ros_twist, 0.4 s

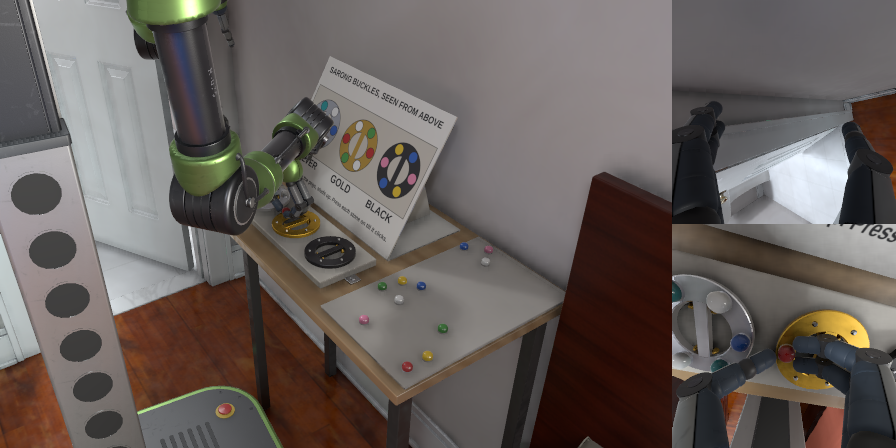R 329 101 25, 0 0 -100, 43 -90 0, 16, tips 0 -17 130, 12 17 131, -12 16 130. L 452 762 259, 41 63 -66, -16 -66 -73, 126, tips 0 75 145, 12 -74 147, -12 -74 147. Base. Camera -102 -991 749, 38 75 -54, 89 -45 -1

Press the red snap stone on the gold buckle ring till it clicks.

right_twist: {linear: {x: 0.004, y: -0.005, z: 0.031}, angular: {x: 0.00, y: 0.00, z: 0.00}}
right_gripper: {position: 0.016}
right_thumb: {thumb_x: 0.000, thumb_y: 0.000, thumb_z: 0.000}
right_index: {index_x: 0.000, index_y: -0.004, index_z: 0.000}
right_middle: {middle_x: 0.000, middle_y: 0.000, middle_z: 0.000}
left_twist: {linear: {x: 0.000, y: 0.000, z: 0.000}, angular: {x: 0.00, y: 0.00, z: 0.00}}
left_gripper: {position: 0.126}
left_thumb: {thumb_x: 0.000, thumb_y: 0.000, thumb_z: 0.000}
left_index: {index_x: 0.000, index_y: 0.000, index_z: 0.000}
left_middle: {middle_x: 0.000, middle_y: 0.000, middle_z: 0.000}
cmd_vel: {linear: {x: 0.000, y: 0.000}, angular: {z: 0.000}}
